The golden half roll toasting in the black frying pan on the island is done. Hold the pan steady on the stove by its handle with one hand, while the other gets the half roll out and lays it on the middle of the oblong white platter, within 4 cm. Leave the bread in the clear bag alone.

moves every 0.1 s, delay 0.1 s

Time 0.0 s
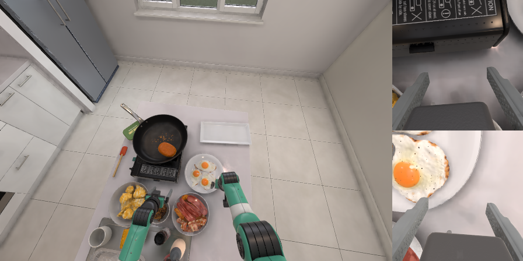C561 R534709275500600500599500486080e538605232 L456708274507588547599500486080e444628190

hold
R495499506502499500500 L496494500500499500500
R488496515506497500500e495504495 L490485501501498501500
R474491526511494501500 L481473503503495501500
R460486533514491503500 L472463505506492501500
R449481534515488504500 L465458510508489500500
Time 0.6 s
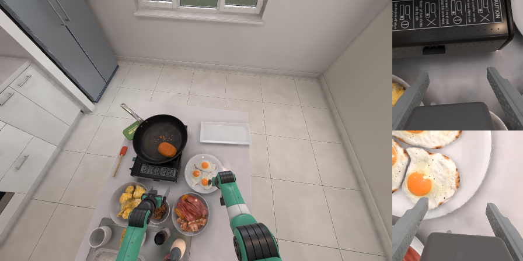C561 R528707281499600508600501491080e536606230 L452702275504587550599501490080e444628188

R443478531515486505500 L462457517510486500500
R442476525516485506500 L462459524512485500500
R443475519516485507500 L463461529512485500500
R443474511516485507500 L463462533512486500500
R441473505515484506500 L464463535511486499500
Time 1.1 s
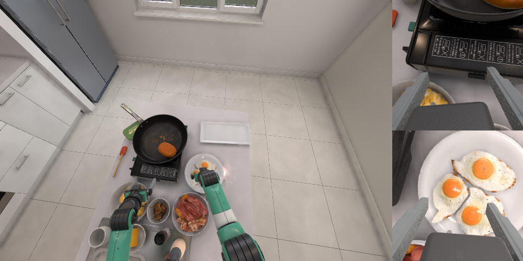C561 R504697293488595530599509513080e529610224 L436684283493578562599500510080e445628184

R439474496514484505500 L464467537510486499500
R438476490512483503500 L465472540508486499500
R437478484510484502500 L466480545506486499500
R437479481509484501500 L468487548503487499500
R439479477509484501500 L470492550501487499500
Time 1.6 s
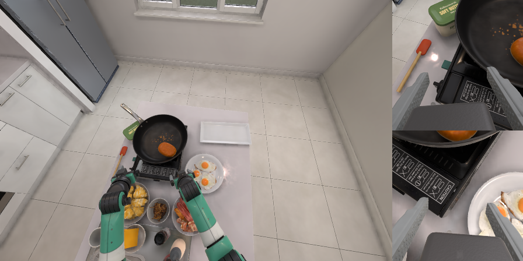C561 R477686290474587543592509538080e523616214 L421671301481570569595496531080e443628197

R440478476509483501500 L471494550499488499500
R441477474509483501500 L472493550498488499500
R441476474508484501500 L472492548497488499500
R447478476507486501500 L475491542497489498500
R457482480506489501500 L481492532497491498500
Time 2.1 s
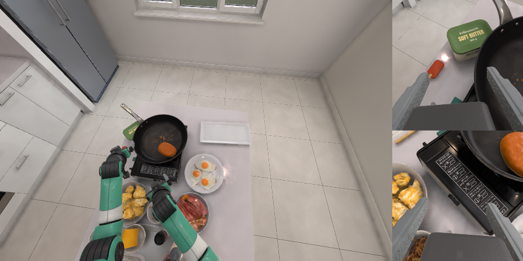C561 R450676279462580546580503560080e516616207 L408668323470572563588495548080e439621222

R472488487504492501500 L488494519498494499500
R487494493 L495497509
R496498498
hold
hold
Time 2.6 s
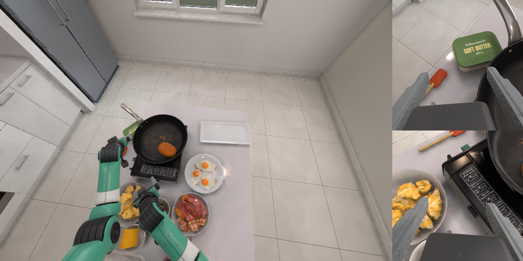C561 R441672275458578546574500567080e512615206 L404666330466573559584495554080e436614234

hold
B503499501
B510495505
B520491510
B530486515
B539482519
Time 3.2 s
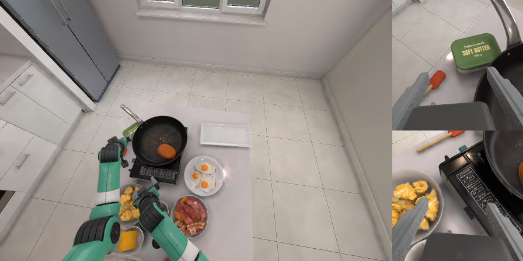C561 R439672275457578546573500568080e510616206 L401667331466573559584495554080e434615234

B547479524
B554476527
B559474529
B562472531
L499500500 B564472532
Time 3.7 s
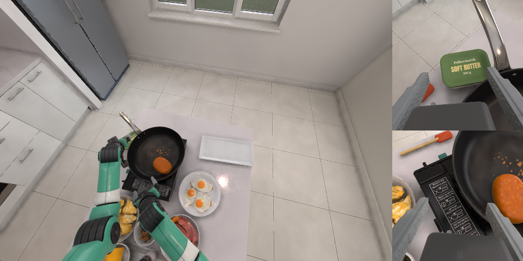C561 R439675278458578546574500567080e507618205 L402670334467573559584495553080e432617235

B564472532
B562473530
B557474528
B552477526
B546480523
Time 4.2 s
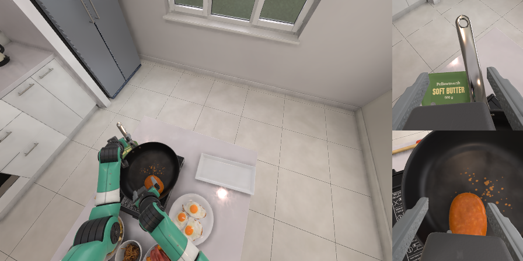C561 R441674276456578545572500569080e513618207 L402669331465573558583495556080e436617234

B538483519
B529486515
B519491510
B509496505
hold
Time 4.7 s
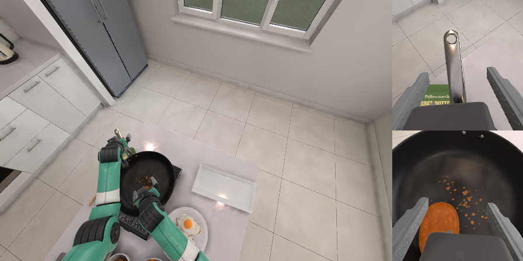C561 R441678274458578546574500567080e512621205 L404672330466573559584495554080e436620234

hold
hold
hold
R500509491498498498500 L497511504499499499483
R499517481497497496500 L495522508498498499474
R499524474495496495500 L493528509497497498500
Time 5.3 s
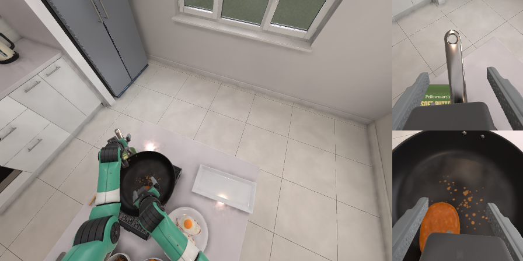C561 R441678273458578546574500568080e512621205 L404673330467574559584495554076e436619234

R499523474495496495500 L494525506497497498500
R500517481 L496516503
R500508490498498498500 L498508501
hold
R500500500 L500500500500500500460
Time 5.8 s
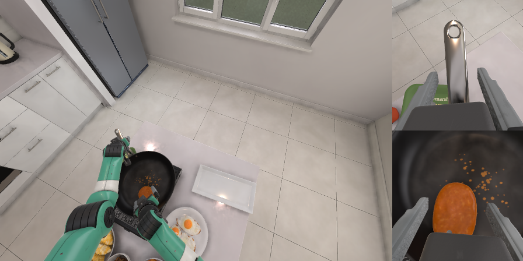C561 R441686264461583539570500571080e511622202 L401682332466576555582495557054e434612243

L500500500500500500460
L500500500500500500460
hold
L500500500500500500460
L500500500
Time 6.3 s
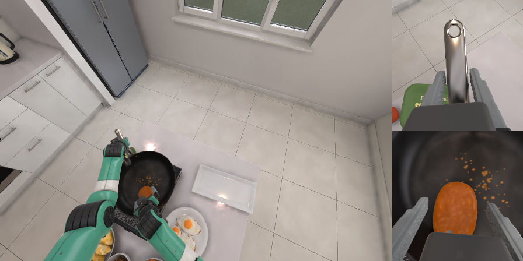C561 R441686264461583539570500571080e511621203 L401682332466576555582495557027e434612243

hold
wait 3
R500504500499500499500
R499508500497500497500
R498514501495501495500
R498516501494501494500
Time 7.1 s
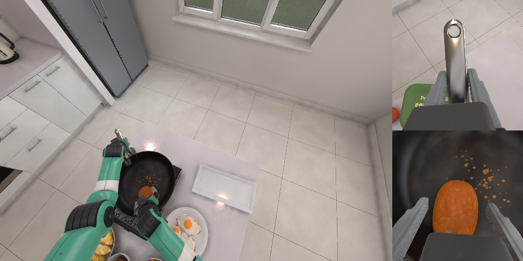C561 R441688264462585537570500571080e510621203 L401682332466576555582495557027e434612243

R499516500
R500513500498500497500
R500511500
R500510500
R500509500
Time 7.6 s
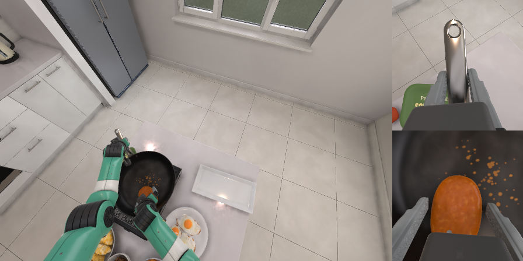C561 R440694265467588533571500571080e503614209 L401682332466576555582495557027e434612243

R500507500
hold
hold
hold
R500500500500500500485
hold
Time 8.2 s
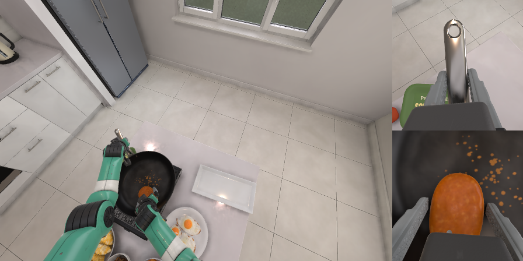C561 R440697264467588533571500571080e501611210 L401682332466576555582495557027e434612243

hold
hold
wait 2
R500496501500501501500
R499491503500501502500
R500482507501502504500
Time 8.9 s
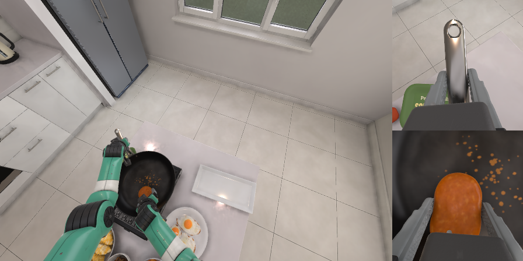C561 R440696264467588533571500571065e502612210 L401682332466576555582495557027e434612243

R501476511502503505500
R506470518504504507500
R509470523505504507500
R512475523505504506500
R511482519504503505500
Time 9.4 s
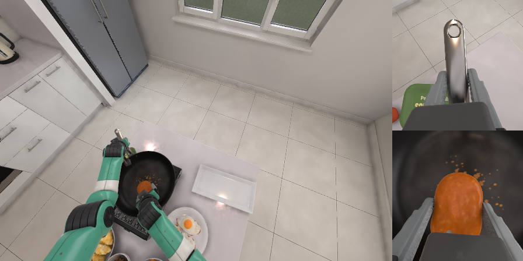C561 R442686270462584538574503568065e509618207 L401682332466576555582495557027e434612243

R507490511503502503500
hold
hold
hold
R500500500
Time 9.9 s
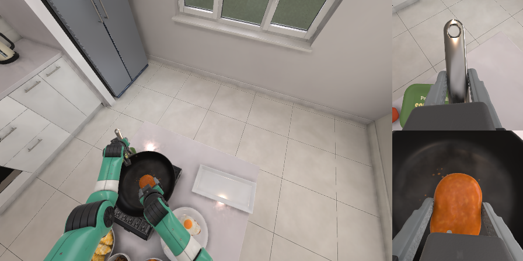C561 R445681275459581543576504565065e512620207 L401682332466576555582495557027e434612243

hold
R504497505501501501500
R512492513502502502500
R524488523504504503500
R537484532505506504500
R547486535505507504500
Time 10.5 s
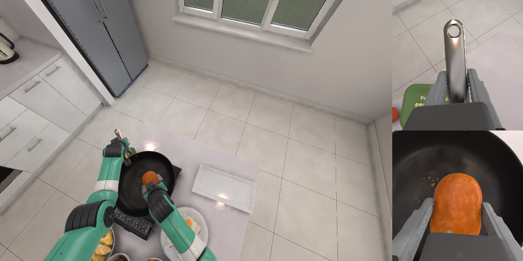C561 R450678280459578546577504563065e515621207 L401682332466576555582495557027e434612243

R554489534505508504500
R559495529504508503500
R561501523503509501500
R562509517500509500500
R562518510498508499500 L500500500500500500500
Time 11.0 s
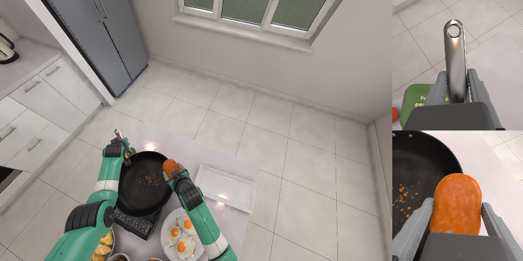C561 R474675293461574555584504554065e526626206 L401682332467576555582495557027e434612243

R561526503496507498500
R559531496495507496500
R556535491494507496500
R555538488494507496500
R554538487494506496500
